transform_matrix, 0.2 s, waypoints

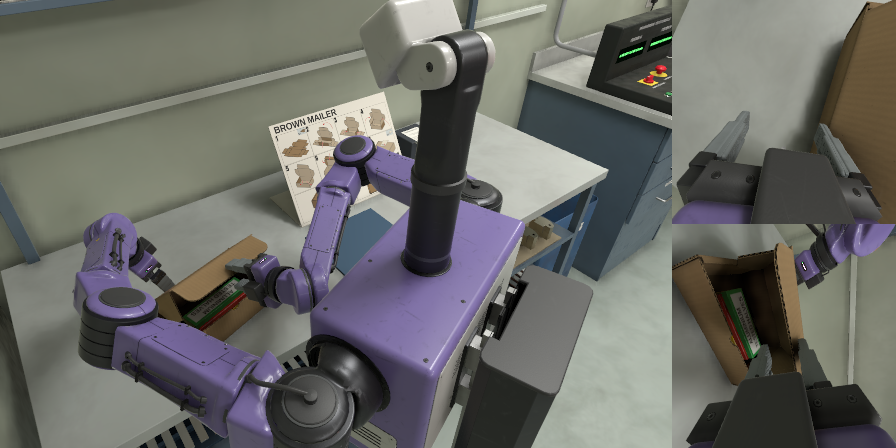R 453 -8 171, 93 -5 -36, 36 -2 93, 40. L 688 48 90, 22 -37 -90, -97 -4 -22, 94. Base. Camera -123 469 856, 45 -65 -61, -83 -56 -1
right matrix: 0.057 0.360 0.931 0.453 0.998 -0.024 -0.052 -0.008 0.004 0.933 -0.360 0.171; gripper: 0.040
left matrix: -0.047 -0.974 0.220 0.688 -0.927 -0.040 -0.374 0.048 0.373 -0.221 -0.901 0.090; gripper: 0.094
base: 0.000 0.000 0.000

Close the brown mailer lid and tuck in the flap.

right matrix: 0.057 0.537 0.842 0.442 0.998 -0.032 -0.047 -0.007 0.002 0.843 -0.538 0.164; gripper: 0.037
